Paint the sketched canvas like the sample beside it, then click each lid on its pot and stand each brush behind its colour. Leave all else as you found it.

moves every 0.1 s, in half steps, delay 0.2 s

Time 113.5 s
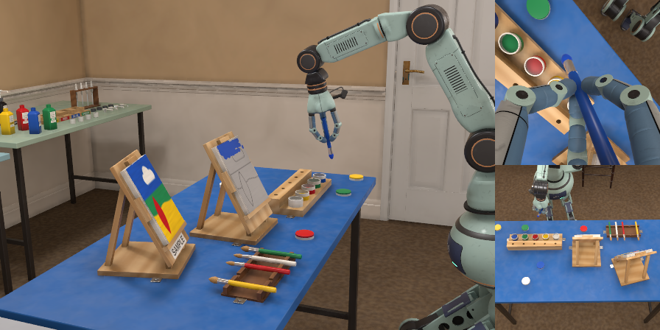C515 R560600697521598504490506401008t500490646i512506646m489506646e621514655

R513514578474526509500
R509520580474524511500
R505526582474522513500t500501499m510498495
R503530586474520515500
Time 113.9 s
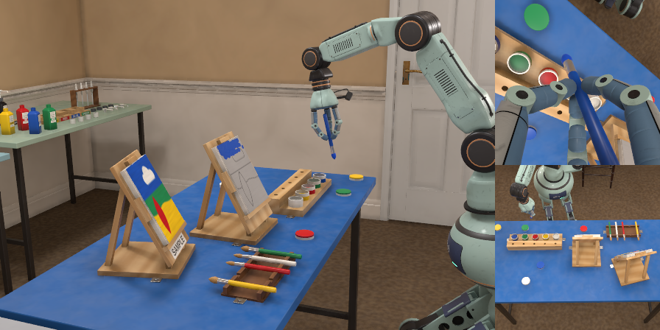C515 R564602715513597479469484406008t500490646i512507646m489506646e617521671

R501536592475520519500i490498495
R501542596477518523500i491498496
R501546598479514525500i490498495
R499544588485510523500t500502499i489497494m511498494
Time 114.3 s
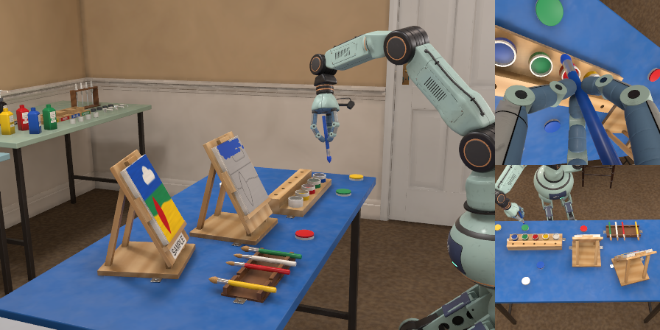C515 R563609731498593462460465415008t500490645i512506646m489506646e615529685

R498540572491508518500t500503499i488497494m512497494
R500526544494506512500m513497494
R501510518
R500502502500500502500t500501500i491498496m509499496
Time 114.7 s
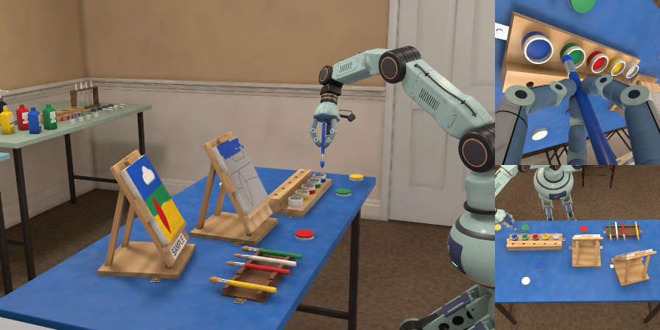C515 R563617749482586453461450423007t500490645i512506646m490506645e617545703

hold
R500500500
R498502502504500500500t500499500i493499497m507499497
R494510502512500498500i494500498m506499498
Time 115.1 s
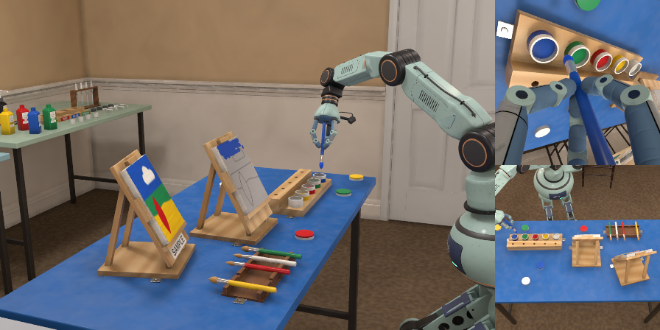C515 R563618750480586453462449423008t500490646i512506646m490506646e617547705

R490516502516500493500i495500498m505500498
R490518504518500493500t500499500i496500498m504500498
R492520504518500493500t500501499i497498498m503498498
R494520502516500495500
